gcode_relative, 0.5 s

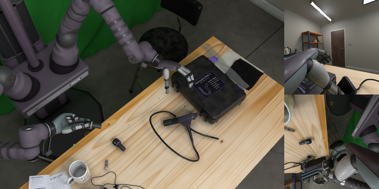R 560 -46 222, 55 83 -5, -60 34 -73, 24, tips 15 29 139, 24 72 140, 6 65 140, -9 36 57, -23 36 52. L 701 383 219, 75 -20 -63, -59 -62 -52, 104, tips 15 18 140, 21 -101 140, 4 -101 140, -13 -102 136, -28 -105 121. Camera 1139 -265 1428, -37 35 -86, 68 73 1

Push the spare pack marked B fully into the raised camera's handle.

T1 G91 G1 X0.0 Y0.0 Z0.0 A0.0 B0.0 C0.0 S8.9
T2 G91 G1 X8.6 Y16.8 Z-32.5 A-6.6 B-5.4 C1.7 S104.3
